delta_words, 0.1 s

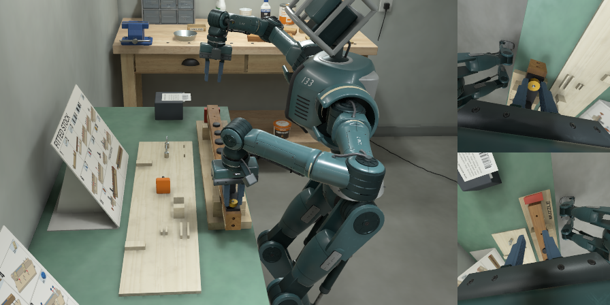R -36 651 1807, -8 99 -10, 99 8 8, 35. L 35 743 1152, -1 99 16, -98 2 -18, 23. Base. Camera 1733, 1 47 88, 100 -3 0

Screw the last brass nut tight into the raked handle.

R right 0 L left 1 down 1 near 1 cw 27 tipleft 5 close 6 B500500500
